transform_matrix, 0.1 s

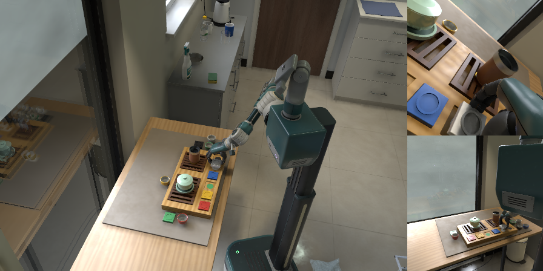R 241 -320 85, 1 -1 -100, 90 -44 1, 46, tips 15 16 124, 23 77 125, 7 77 125, -10 43 56, -22 42 51. Base. Camera 703 1066 1538, -20 -73 -66, -97 23 4
matrix: 0.444 0.896 0.007 0.241 0.896 -0.444 -0.008 -0.320 -0.004 0.010 -1.000 0.085; gripper: 0.046; thumb: 0.015 0.016 0.124; index: 0.023 0.077 0.125; middle: 0.007 0.077 0.125; ring: -0.010 0.043 0.056; little: -0.022 0.042 0.051
base: 0.000 0.000 0.000

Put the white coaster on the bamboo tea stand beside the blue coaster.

matrix: 0.444 0.896 0.019 0.244 0.895 -0.443 -0.050 -0.320 -0.036 0.039 -0.999 0.074; gripper: 0.032; thumb: 0.016 0.039 0.119; index: 0.022 0.064 0.123; middle: 0.006 0.065 0.122; little: -0.021 0.041 0.051
